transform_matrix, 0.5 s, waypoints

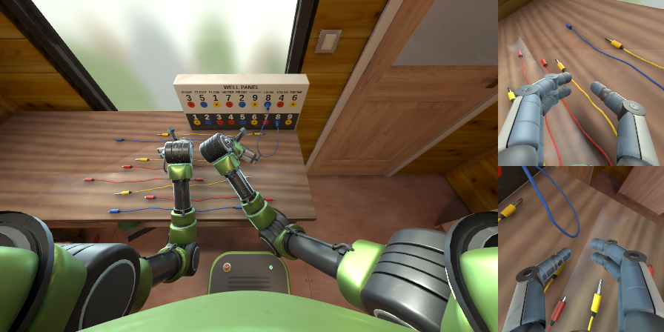R 538 -17 74, 22 -69 -69, -83 -51 24, 28, tips 0 -23 145, 12 22 147, -12 22 146. L 563 356 77, 35 77 -53, 75 -57 -33, 28, tips 0 23 146, 12 -22 147, -12 -22 146. Base. Head 0 56. Camera 104 1 638, 55 0 -83, 0 -100 0
right matrix: 0.516 -0.827 0.222 0.538 -0.515 -0.507 -0.692 -0.017 0.684 0.243 -0.687 0.074; gripper: 0.028; thumb: 0.000 -0.023 0.145; index: 0.012 0.022 0.147; middle: -0.012 0.022 0.146
left matrix: 0.557 0.754 0.348 0.563 0.288 -0.569 0.770 0.356 0.779 -0.329 -0.534 0.077; gripper: 0.028; thumb: 0.000 0.023 0.146; index: 0.012 -0.022 0.147; middle: -0.012 -0.022 0.146
base: 0.000 0.000 0.000
head: 0.001 0.981

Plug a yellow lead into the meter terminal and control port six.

right matrix: 0.492 -0.866 0.087 0.561 -0.449 -0.338 -0.827 0.019 0.746 0.368 -0.555 0.040; index: 0.012 0.023 0.147
left matrix: 0.503 0.860 0.086 0.559 0.435 -0.338 0.834 0.482 0.747 -0.382 -0.544 0.040; gripper: 0.029; thumb: 0.000 0.024 0.146; index: 0.012 -0.023 0.147
head: -0.004 0.975
